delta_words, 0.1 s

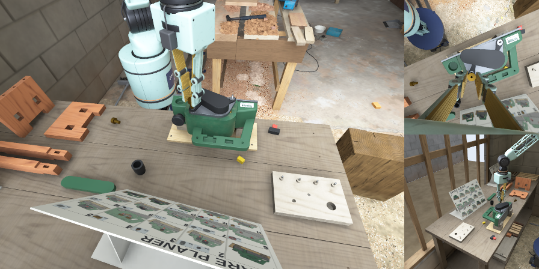R -48 373 462, 0 100 0, 77 0 -64, 24. Camera 582, -3 77 64, 100 4 0

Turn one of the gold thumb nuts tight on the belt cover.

R right 0 cw 22 close 24
